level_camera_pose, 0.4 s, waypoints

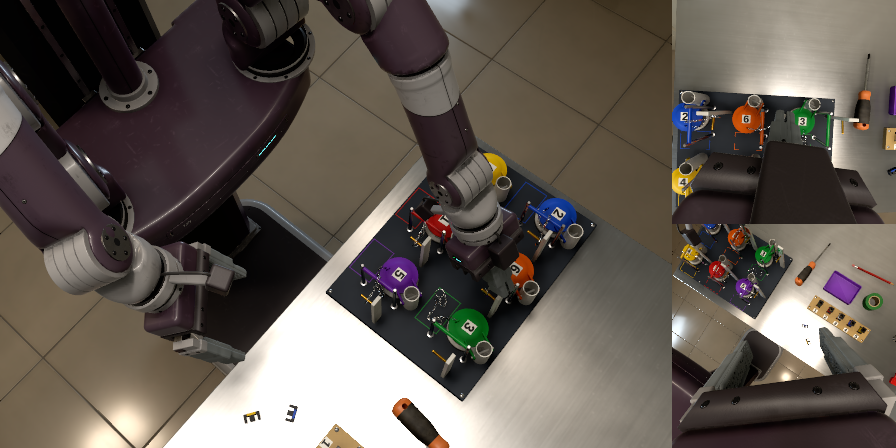R -177 820 242, 43 90 -1, 4 -3 -100, 94. L 179 987 327, 33 88 -35, -73 0 -68, 2. Base. Camera 1121, -6 92 40, 100 6 0
R456705310543590499504497400094 L545747332533588465427500432002 B500500500

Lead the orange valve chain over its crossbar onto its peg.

L545751333534587465427500431000
